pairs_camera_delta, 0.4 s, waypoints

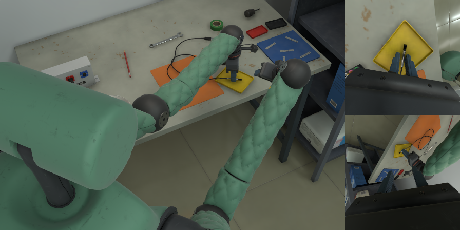R 312 -130 1367, -18 -6 98, -93 -33 -19, 50. L 251 -157 1668, 15 64 75, -14 77 -63, 16. Camera 1224, -4 -63 -77

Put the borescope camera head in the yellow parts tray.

R: position x=+0 y=+0 z=+0 | L: position x=+0 y=+0 z=-1 rotation rx=+0.2 ry=+0.0 rz=-0.1 grip=+9
